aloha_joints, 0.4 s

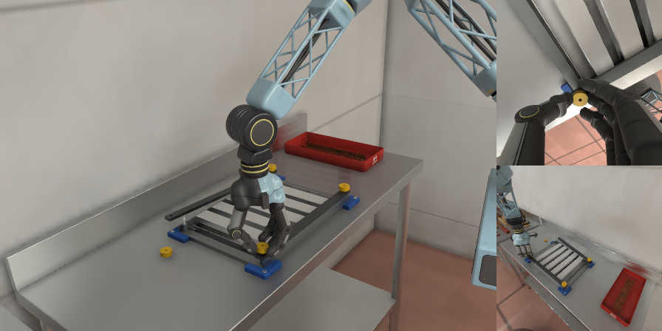R joints 19 43 49 116 -47 46 -165, 607 182 69, -2 -3 -100, -72 -69 4, 22, tips 0 -22 176, 30 12 176, 0 23 179, -30 13 176. Torso joints 469. Camera 169 1003 665, 45 -80 -40, -88 -47 -5
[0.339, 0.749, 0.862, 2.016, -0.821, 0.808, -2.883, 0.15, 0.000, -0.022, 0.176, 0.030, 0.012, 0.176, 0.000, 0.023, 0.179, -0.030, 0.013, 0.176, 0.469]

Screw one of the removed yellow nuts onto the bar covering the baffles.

[0.272, 0.695, 0.751, 2.015, -0.692, 0.746, -2.438, 0.05, 0.000, -0.014, 0.173, 0.030, 0.012, 0.176, 0.000, 0.010, 0.175, -0.030, 0.013, 0.176, 0.469]
